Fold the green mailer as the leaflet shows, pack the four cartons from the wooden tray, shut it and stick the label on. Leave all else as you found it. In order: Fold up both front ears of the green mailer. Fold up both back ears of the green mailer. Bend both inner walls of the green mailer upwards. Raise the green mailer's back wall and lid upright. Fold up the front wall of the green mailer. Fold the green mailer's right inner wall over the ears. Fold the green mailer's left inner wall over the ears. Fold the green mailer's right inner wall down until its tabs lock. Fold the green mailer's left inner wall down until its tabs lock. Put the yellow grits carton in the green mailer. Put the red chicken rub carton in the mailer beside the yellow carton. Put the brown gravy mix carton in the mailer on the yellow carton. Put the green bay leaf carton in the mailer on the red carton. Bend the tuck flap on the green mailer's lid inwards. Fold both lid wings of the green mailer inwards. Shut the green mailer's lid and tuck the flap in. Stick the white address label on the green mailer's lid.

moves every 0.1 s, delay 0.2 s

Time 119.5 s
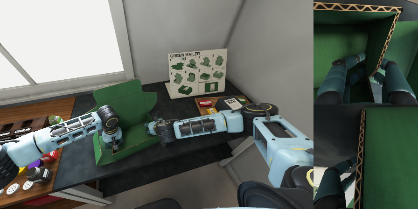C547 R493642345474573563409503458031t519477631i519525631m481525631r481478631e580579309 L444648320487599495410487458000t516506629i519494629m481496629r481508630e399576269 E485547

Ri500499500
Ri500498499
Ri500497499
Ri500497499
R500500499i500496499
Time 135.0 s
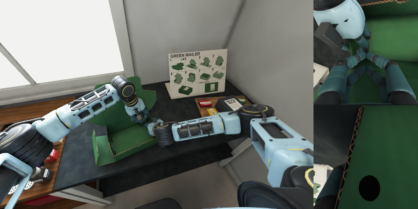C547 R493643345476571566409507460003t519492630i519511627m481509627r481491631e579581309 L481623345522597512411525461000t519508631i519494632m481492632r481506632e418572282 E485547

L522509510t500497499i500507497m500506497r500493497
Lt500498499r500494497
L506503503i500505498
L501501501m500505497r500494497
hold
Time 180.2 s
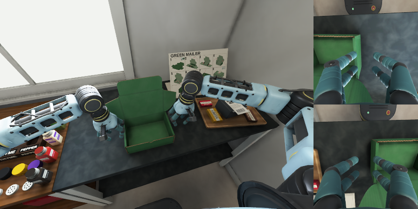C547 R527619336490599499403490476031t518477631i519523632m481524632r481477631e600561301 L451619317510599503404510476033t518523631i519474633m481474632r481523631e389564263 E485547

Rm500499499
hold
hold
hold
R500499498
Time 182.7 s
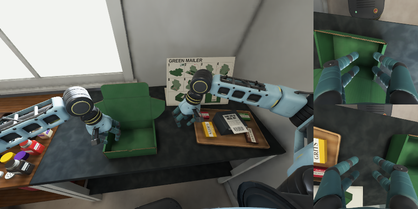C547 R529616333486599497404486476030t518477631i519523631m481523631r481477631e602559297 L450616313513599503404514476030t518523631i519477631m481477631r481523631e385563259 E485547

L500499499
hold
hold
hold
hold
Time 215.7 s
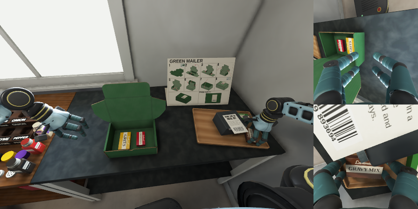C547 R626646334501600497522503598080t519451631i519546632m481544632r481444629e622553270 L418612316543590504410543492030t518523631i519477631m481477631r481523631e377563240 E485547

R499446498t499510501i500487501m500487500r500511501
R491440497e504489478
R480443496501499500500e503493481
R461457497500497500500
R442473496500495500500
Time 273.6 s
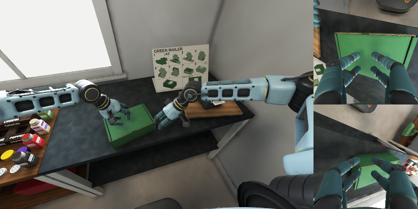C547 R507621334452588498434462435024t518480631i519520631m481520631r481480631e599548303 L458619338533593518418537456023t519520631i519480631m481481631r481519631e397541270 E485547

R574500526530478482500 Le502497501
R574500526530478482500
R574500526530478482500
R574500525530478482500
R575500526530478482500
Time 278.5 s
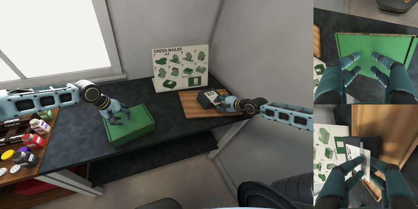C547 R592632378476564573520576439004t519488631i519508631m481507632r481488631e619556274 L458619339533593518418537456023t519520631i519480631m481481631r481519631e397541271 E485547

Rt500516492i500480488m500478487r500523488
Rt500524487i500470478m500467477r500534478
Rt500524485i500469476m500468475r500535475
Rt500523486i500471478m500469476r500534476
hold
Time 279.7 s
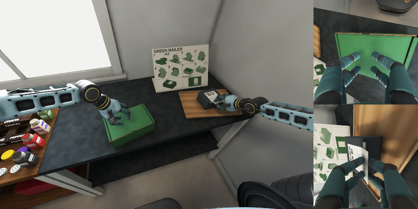C547 R592631379476564573520577439000t519492629i519503629m481503629r481492630e619556274 L458619339533593518418537456023t519520631i519480631m481481631r481519631e397541271 E485547

R497475503498501499500i500473479m500471478
R496475506496500499500
R496476508494500498500
R496476508493500498500
R497476507
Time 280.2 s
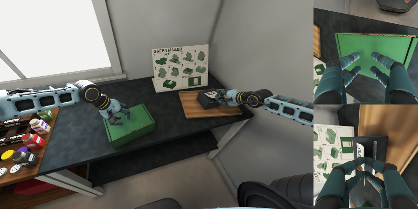C547 R591622380477567571520575437000t518492629i519502628m481502629r481492630e620555272 L458618339533593518418537456023t519520631i519480631m481481631r481519631e397541271 E485547

R497476506
R498476505501500500500
R498476504503500500500
R498476503504500501500
R498477503504500501500t500522487i500474480m500471479r500533476
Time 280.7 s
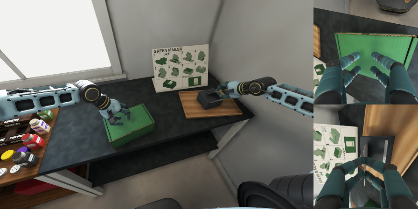C547 R590613383478570568521571433000t518492629i519502628m481502629r481492630e619554274 L458619339533593518418537456023t519520631i519480631m481481631r481519631e397541271 E485547

R498483501503500501500
R498490500
hold
hold
hold
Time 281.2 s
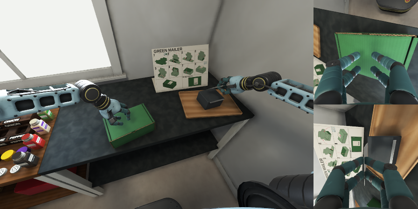C547 R590606384477567570520574436000t519492629i519502628m481502629r481492630e620554272 L458619339533593518418537456023t519520631i519480631m481481631r481519631e397541271 E485547

R480497493501499500500 L495499500501511502500t500494500i500506500m500506500r500496501
R460496486502498501500 L490499502502522505500
R443495481503498501500 L487499503503530507500t500494500i500506500m500506500r500495500
R437495479503497501500 L485499504503533509500t500494500i500506500m500506500r500494500
R435495479503497501500 L485499504503534509500t500494500i500506500m500506500r500494500e510505509
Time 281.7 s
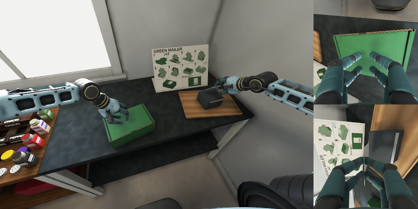C547 R583606382476566571521575437000t519492629i519502628m481502629r481492630e620554272 L456618339532594514412535468014t519515631i519485631m481485631r481516632e397542271 E485547

R435495479503497501500i500474481m500472479r500534475 L486499504503535509500t500494500i500506500m500506500r500494500e511503509
R435497478503497502500 L486499504503535509500t500494500i500506500m500506500r500494500
R435497478503497502500 L486498504503535509500i500505500m500505500r500494500
R435498478503497502500 L485499504503535510500t500495498i500507497m500506497r500494497
R435498478503497502500 L485499503503535510500t500493497i500510496m500509496r500491496
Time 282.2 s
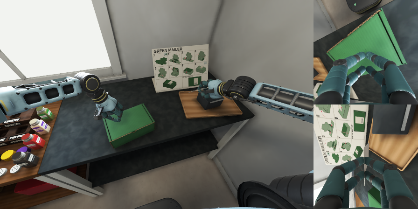C547 R557604374473563573522578441000t519492629i519502628m481502629r481492630e619554274 L450618341525597504404524514000t519506632i519492632m481493632r481508632e400544274 E485547

R435499478503497502500e482496534 L486499503503535510500t500496498i500506497m500506497r500495497e511500507
R436499479503497501500e478496537 L486499503503534509500t500495498i500507497m500506498r500494498e509498505
R436500479503497501500e474496540 L486499504503534509500e510498506
R436501478503497501500e469499542 L486499504503534509500e508498504
R435502478503497502500e464501542 L486498503503535509500t500496498i500506497
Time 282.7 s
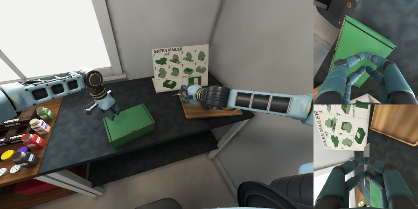C547 R532604366469560574523580445000t519492629i519502628m481502629r481492630e613553286 L445618343513599499420511558000t519505631i519493632m481494631r481507631e404545276 E485547

R435502478503497502500e460503541 L486498503503533509500t500497498r500495497
R435503478503497502500e455504541 L490499502502524507500m500505497
R436504478503497502500e449506539
R436505478503497502500 Lr500495498
R436505478503497501500 Li500505498m500505498
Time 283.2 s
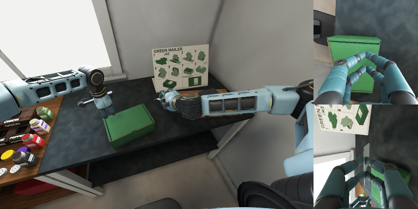C547 R506605358465556575523583449000t519492629i519502628m481502629r481492630e599553302 L440618344501600500450501587000t519506631i519493631m481494631r481507631e406544277 E485547

R436505478503497501500e439507528
R436506478503497501500e436502524
R436507478503497502500e432498519 Lt500497499
R440507479503497502500i500474482m500472480r500534474e436500513
R457505484e454501507
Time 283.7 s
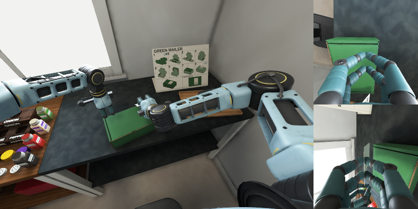C547 R480607350462552576524585453000t519492629i519502628m481502629r481492630e576556315 L439618344500600500452500588000t519506631i519493631m481494631r481507631e406543278 E485547

Li500504498
R492500495 Lm500504498
Lt500498499r500496498
hold
hold
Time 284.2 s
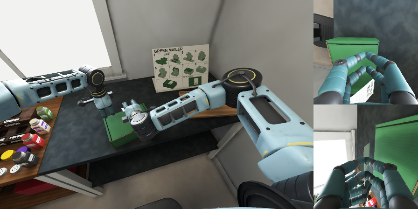C547 R467609345460550576524586456000t519492629i519502628m481502629r481492630e559556318 L439618344500600500452500588000t519506631i519493631m481494631r481507631e407543278 E485547

Lt500498498
Li500504498
R501500500
hold
hold
Rr500535473
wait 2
R501507498500499500500e494489501
R502515497e487479501 Li500503498
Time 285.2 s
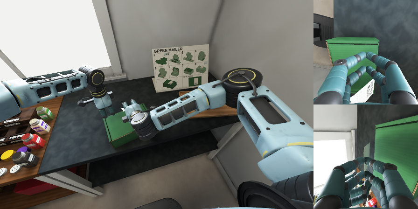C547 R467609345459550576524586456000t519492629i519502628m481502629r481492630e560556318 L439618344500600500452500588000t519506630i519494631m481494631r481507631e407543278 E485547

R503520494e478471500
R505522491e474471499 L501499499m500503498
R507522488e471473497 L506501503r500497498
R508521488e472475496 L512501509
R507519488e472480495 L520504514
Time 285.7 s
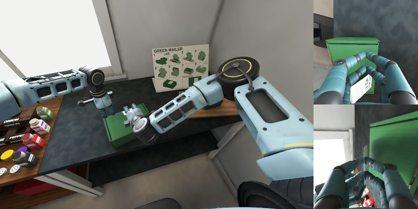C547 R468616344458550576524587456000t519492629i519502628m481502629r481492630e554548319 L440618344500600500452500588000t519506630i519493630m481494631r481507631e407543278 E485547

R507517491i499475482m499473481e472484494 L526505517
R505513493e478488495 L531506518
R504510495e484492496 L533507517
R503508496e486495496 L534508516
R502507497e489497497 L533508515
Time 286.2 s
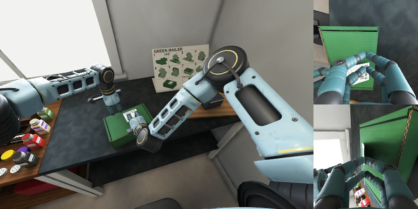C547 R470623340459550576524587456000t519492629i519502628m481502629r481492630e543541317 L448620351500600499452501588000t519506630i519493630m481494630r481507630e415546282 E485547

R501506497e489499497 L528510512
R501505498e492499498 L522511508
L514512504
L508511501
Ri499475483m499473481r499535472 L504510500
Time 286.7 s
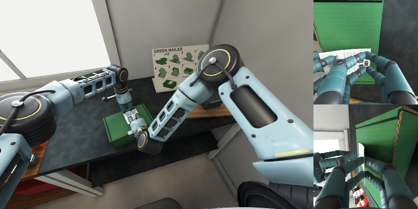C547 R471626339459550576524586456000t519492629i519502628m481502629r481492630e538539315 L459624356500600499452501588000t519506630i519493630m481494630r481507630e430552287 E485547

L502509500
L501509499
L501510499
L501510498
L500511498
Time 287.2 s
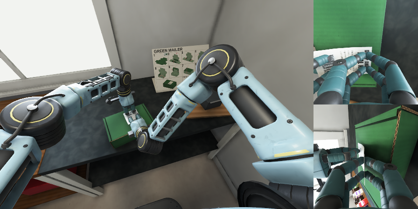C547 R471626339459550576524586456000t519492629i519502628m481502629r481492630e538539315 L461628357500600500452500588000t519506630i519493630m481494630r481507630e434555287 E485547

L500511498t500490495i500516491m500516491r500484491
R500500499 Lt500481489i500529481m500529481r500472482
Lt500477486i500534475m500534475r500466476
hold
Lt500501502i500499502m500499502r500501502
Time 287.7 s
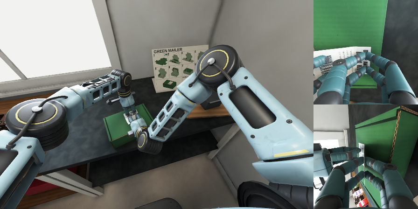C547 R470626340459550576524587456000t519492629i519502628m481502629r481492630e538540316 L461630358500600500452500588000t519504629i519495629m481496629r481505629e435557288 E485547

hold
Rt500492500i500511503m500511503r500502497 Li500500502m500500502r500500502
Rt500489498r500494499 Lr500499501
Rt500491497i500511503m500512503 Lt500492496i500514493m500514493r500486493
Rt500486500i500512503m500512503r500494499 Lt500482490i500527483m500527482r500473483
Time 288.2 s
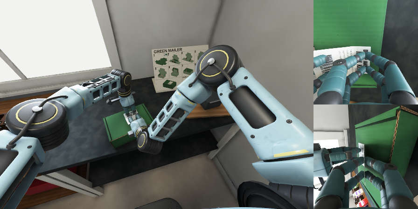C547 R470626340459550576524586456000t519490629i519505629m481505630r481492629e537540316 L461629358500600500452500588000t519505630i519493631m481494631r481506630e435557288 E485547

Rt500491502i500510501m500512502r500492500 Lt499477485i500534474m500534473r500466474
Rt500495502i500505500m500511501r500490501 Lm500534474r500467475
Ri500501499m500510500r500489501 Li500533475m500533475
Rt500501501r500491501 Lr500467476
Ri500499500m500503500
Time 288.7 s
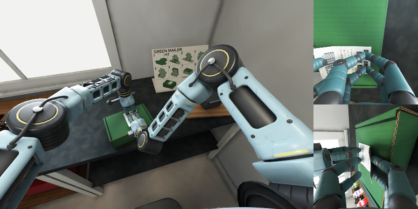C547 R470626340459550576524587456027t519475629i519518632m481520633r481481629e537540317 L461629358500600500452500588000t518504629i519494630m481496630r481505629e435557289 E485547

Ri500498500m500499501
Rm500495500
Rm500492500
Rm500494500
Rm500499500
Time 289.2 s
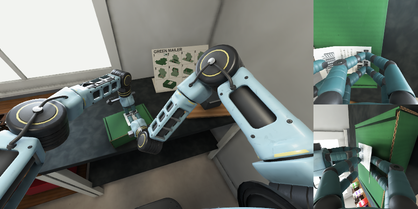C547 R470626340459550576524586456025t519476630i519517632m481519633r481474629e538540317 L461629358500600500452500588000t518504629i519494630m481496630r481505629e435557289 E485547

Ri500501500m500502500
Ri500502501
R499501501
Ri500503501
Ri500503500
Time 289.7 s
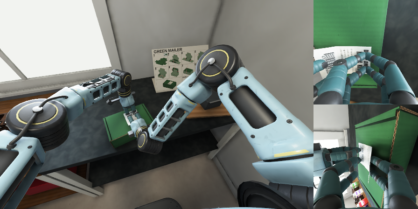C547 R470626340459550576524587456025t519476630i519517632m481517632r481474629e538540316 L461629358500600500452500588000t518504629i519495630m481496630r481505629e435557289 E485547

hold
hold
R500501499i500503500
R501501497499500500500
R503501494497500499500
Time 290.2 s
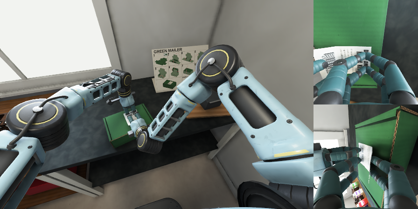C547 R470626340459550576524586456025t519476630i519518632m481517632r481474629e537540317 L461629358500600500452500588000t518504629i519495630m481496630r481505629e435557289 E485547

R504500492495500498500
R505500490493500496500
R506499488492500495500i500501500
R507498486491500495500i500499499
R508497484490500495500i500497498
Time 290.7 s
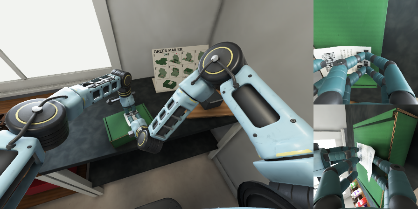C547 R471626338460555573526583452027t519476630i519520633m481517632r481474629e539538316 L461629358500600500452500588000t518504629i519494630m481496630r481505629e435557288 E485547

R509495481489501494500i500499498e505482496
R509495482489501494500i500500498e504480495
R505497490492501495500t500499500i500500499m500500499r500499501e502486496
Rt500498501m500501499 Li500533476
hold
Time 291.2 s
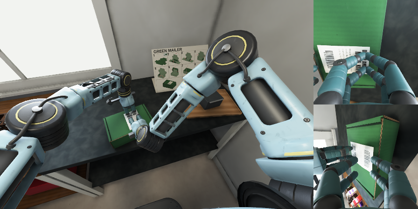C547 R474625333464567565532574441026t519476630i519518631m481517632r481474629e541532316 L461629358500600501452500588000t518504629i519495630m481496630r481505629e435557289 E485547

R500500500499500500500t500498501r500500501
hold
hold
hold
R514500499498493498500e526500504 L498506499t500482488i500530479m500530478r500471479
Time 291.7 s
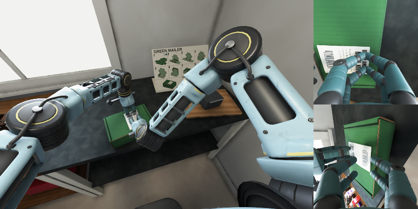C547 R475625332465569563533572439028t519474631i519518631m481518632r481473631e542531315 L461629358500600500452500588000t518504629i519495630m481496630r481505629e435557288 E485547

R528498498496485496500e553500505 L499502499t500494496i500514491m500514491r500486491
R541496500494480495500e576499502 L499498499t500509501i500494500m500493500r500506500
R547492504494478495500e586498494 L499494499t500514502i500487502m500486502r500514502
R550488510495478495500e587496484 L500490499500501500500t500513502i500487502m500487502
R551485516495479495500e583494475 L502488497t500509501
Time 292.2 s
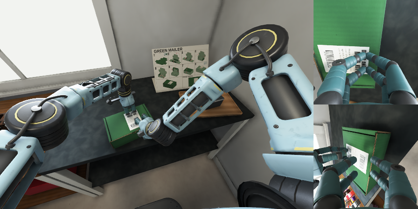C547 R483624331460574554545568442028t519473631i519518631m481518632r481473631e555530315 L461629358500600500452500588000t518508629i519492629m481493629r481508629e435557287 E485547

R552483520496479495500e579500468 L510491492t500503500
R552482523496480496500e574509463 L516497488t500501500m500498500
R551481524496480496500e567517462 L515509489
R548482523496481497500e554521465 L509518493
R533486516498485498500e534517476 L504517496
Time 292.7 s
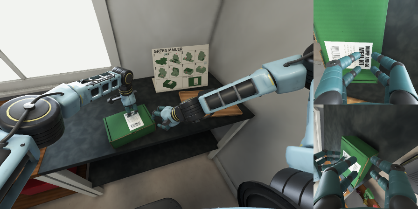C547 R504619338452580536565560453028t519473631i519518631m481518632r481473631e588530306 L464626356500600500453500588022t518519631i519481631m481481631r481519631e433554287 E485547

hold
R505497503 L500504497
L499498498
L499493498t500500501
L498488498
